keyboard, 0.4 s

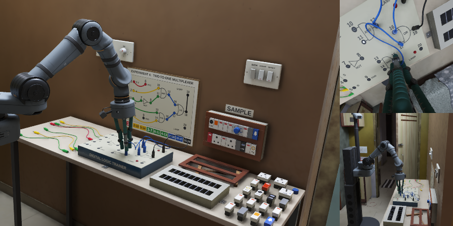R -143 592 1465, 12 99 -1, 94 -12 -32, 22. Base. Camera 682, 2 28 96, 100 -7 0

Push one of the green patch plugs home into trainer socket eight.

> a6 r19 w1 z3
